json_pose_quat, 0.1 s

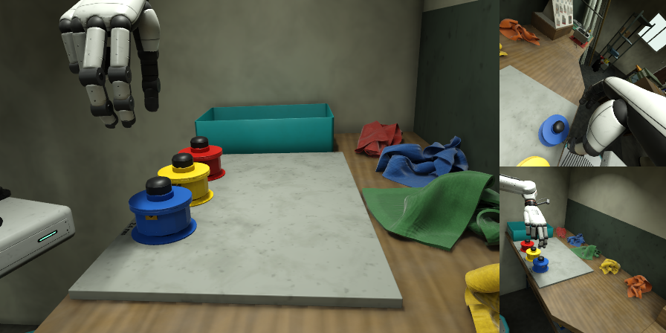R 513 59 1015, 1 0 -100, 25 -97 0, 90, tips 21 11 176, 34 122 178, 9 122 178, -14 58 94, -31 55 84. Base. Camera 898 -397 1095, -40 87 -30, 92 40 -5
{"arm": {"position": [0.513, 0.059, 1.015], "rotation": [0.001, 0.992, 0.125, 0.003], "gripper": 0.090, "thumb": [0.021, 0.011, 0.176], "index": [0.034, 0.122, 0.178], "middle": [0.009, 0.122, 0.178], "ring": [-0.014, 0.058, 0.094], "little": [-0.031, 0.055, 0.084]}, "base": [0.000, 0.000, 0.000]}

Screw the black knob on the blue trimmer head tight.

{"arm": {"position": [0.511, 0.059, 1.022], "rotation": [0.002, 0.992, 0.124, 0.000], "little": [-0.030, 0.056, 0.084]}}
